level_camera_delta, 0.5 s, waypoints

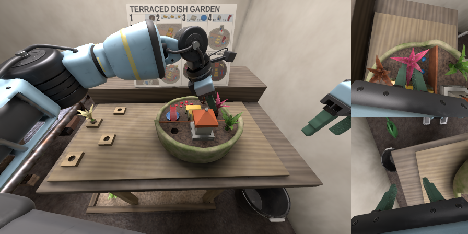R 367 231 178, 2 100 0, -100 2 -3, 62. L 130 266 311, 46 88 -6, -10 -1 -100, 14. Base. Head 9 46. Camera 378, 0 72 69, 100 0 0

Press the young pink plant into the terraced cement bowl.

R500500500 L500518501500500500493 B500500500
